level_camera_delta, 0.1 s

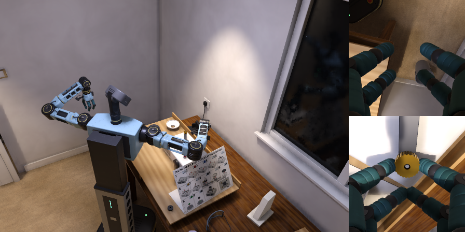R 235 1376 1455, 0 100 0, 41 0 91, 21, tips 19 -18 130, 19 19 131, -19 5 127, -19 -6 127. L -615 1207 1691, 0 100 0, -70 0 71, 28, tips 19 22 131, 19 -22 131, -19 -21 131, -19 21 131. Base. Camera 1607, 2 60 80, 100 -3 0

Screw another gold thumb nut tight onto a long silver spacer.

R492501491501573501486t500518493i501472486m500488493r500512493 L500500500500500500501t500500500i500499500m500500500r500500500 B500500500
